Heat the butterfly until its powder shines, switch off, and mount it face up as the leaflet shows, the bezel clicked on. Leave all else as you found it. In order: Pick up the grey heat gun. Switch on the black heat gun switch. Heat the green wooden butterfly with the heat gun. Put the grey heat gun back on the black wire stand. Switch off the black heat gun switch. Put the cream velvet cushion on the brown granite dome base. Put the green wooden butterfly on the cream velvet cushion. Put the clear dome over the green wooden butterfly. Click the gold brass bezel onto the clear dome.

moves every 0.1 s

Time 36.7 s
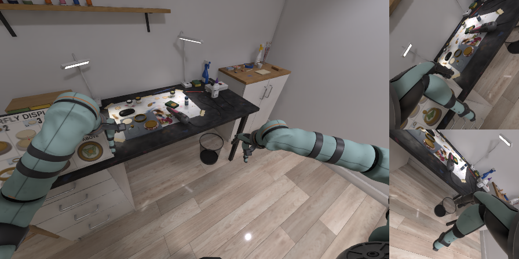C541 R550611346500600500472500596080t513490603i518589604m503590605e620561284 L435589337500600500528500404080t513510603i518411604m503410605e403589268

R499498499 L499498498
R499495498 L500495498e495492499
R500488498e499490500 L500487498501500500500e488476497
R500479498501500500500e499481499 L500479498e485462494
R500473498e499478499 L499474497e486454494
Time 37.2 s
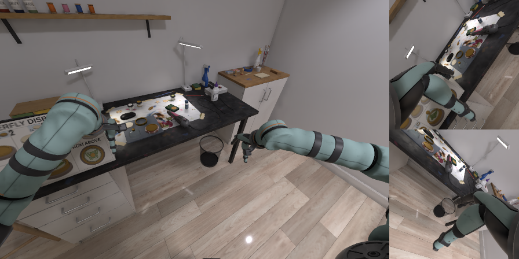C540 R550611347500600500472500596080t513490603i518589604m503590605e620560285 L434588338499600501528501404080t513510603i518411604m503410605e398583268

R500472498e498479499 L499472497e489455494
R500475499e498480500 L499474498e493460495
R499478500e498482500 L499478500e495465495
R499482499e498485500 L499482500e496469495
R499483499e498485500 L499483499e497470495
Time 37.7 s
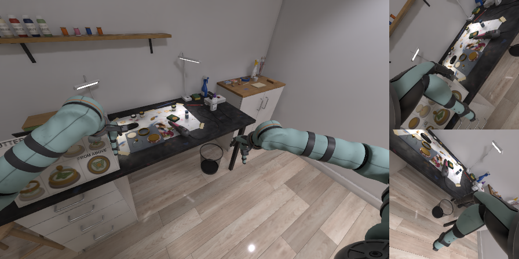C538 R548611353500600500472500596080t513490603i518589604m503590605e617562290 L432588344499600501528501404080t513510603i518411604m503410605e391575271

R499486499e497487500 L500487499e497472494
R500493499500500500500e498493500 Le497479495
L499499499
L499500499499500499500
hold
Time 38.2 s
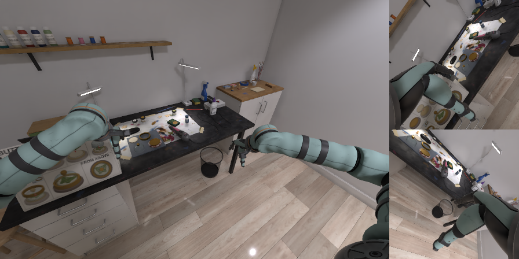C537 R547614356500600500472500596080t513490603i518589604m503590605e616564292 L432592346500600500528500404080t513510603i518411604m503410605e390572272

L499498499500500500500
hold
B503498502
L500497498 B510495505
B517492509
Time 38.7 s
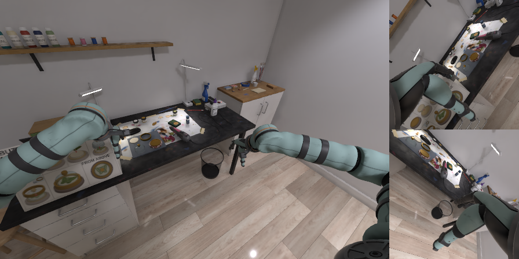C537 R547613356500600501472499596080t513490603i518589604m503590605e616564293 L432591347500600500528500404080t513510603i518411604m503410605e390572273

B524489513
B531485516
B538482519
B544480523
B549477526
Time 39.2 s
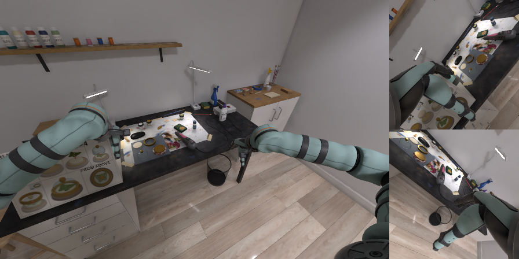C537 R547614356500600500472500596080t513490603i518589604m503590605e616564289 L431591347500600500528500404080t513510603i518411604m503410605e390572271

B553475528
B557474530
B560472531
B562471532
B564471533
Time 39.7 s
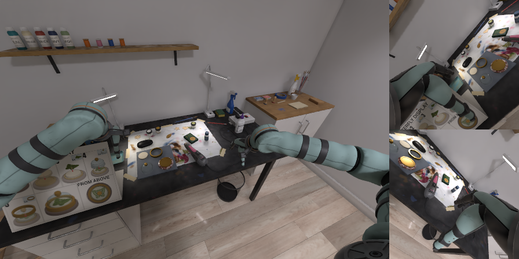C537 R547614356500600500472500596080t513490603i518589604m503590605e616564287 L432591346500600500528500404080t513510603i518411604m503410605e389572269

B564471533
B563472533
B562472532
B559473531
B556474529
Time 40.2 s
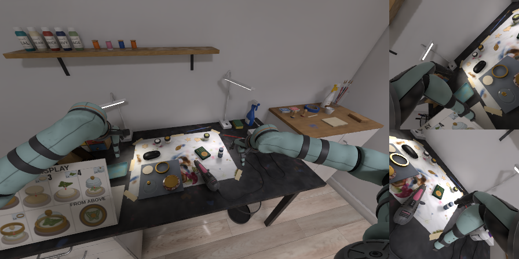C537 R547614355500600500472500596080t513490603i518589604m503590605e616564287 L432591346500600500528500404080t513510603i518411604m503410605e389571269

B552476527
B547478525
B541481522
B535484518
B529487515
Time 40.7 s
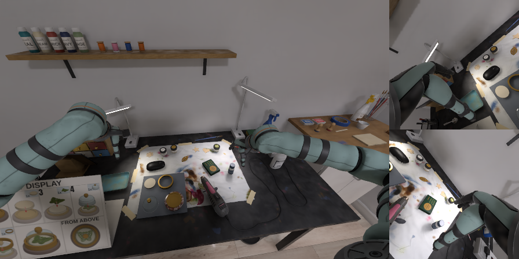C537 R547614355500600500472500596080t513490603i518589604m503590605e616563288 L431591345500600500528500404080t513510603i518411604m503410605e389571269

B522490511
B514493507
B506496504
hold
hold
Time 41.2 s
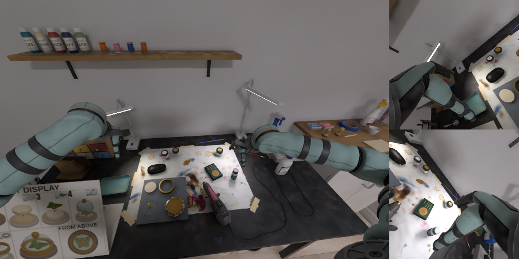C537 R547614355500600500472500596080t513490603i518589604m503590605e616563291 L432591345500600500528500404080t513510603i518411604m503410605e389571270

hold
hold
hold
hold
hold
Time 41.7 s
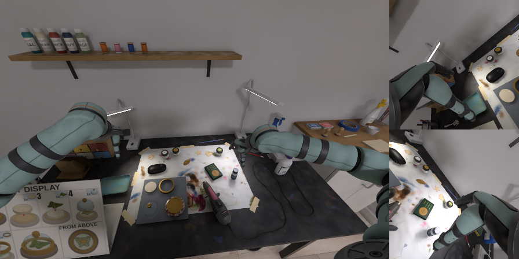C537 R547614355500600500472500596080t513490603i518589604m503590605e616564292 L432591346500600500528500404080t513510603i518411604m503410605e390571271

hold
hold
R499501494503496501500t500501500i500499500m500499500 L506502496501503501500t500499500i500501500m500501500
R498505489506492502500i500498501 L514507493502507502500t500494501i500506501m500507500
R499507485508489502500t500512503i500492502m500495500 L521510490502511502500t500489501i500512501m500512500
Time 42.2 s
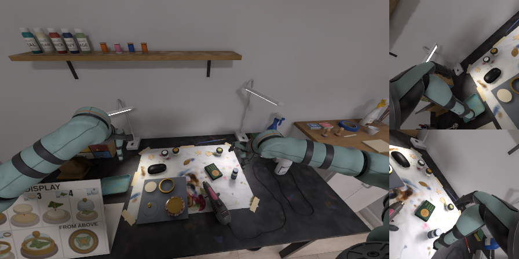C537 R547616353498600506465494593080t513491604i518588605m503589605e618564289 L436594344498600502521502402079t513507604i518415605m503414605e390573271

R499508483509487502500t500503501i500497501m500498500 L524511489503513502500t500485501i500514501m500512500
R498509482510486503500t500508502i500496501 L526512488504513503500t500487500i500512500m500512500
R498509482510485503500t500498499i500501499m500498500 L526513487503513503500t500488500i500511500m500512500
R498509482510485503500m500498500 L526514488503514503500t500488500i500511500m500512500
R498509482510486503500 L526513488503514502500t500493500i500510500m500512500
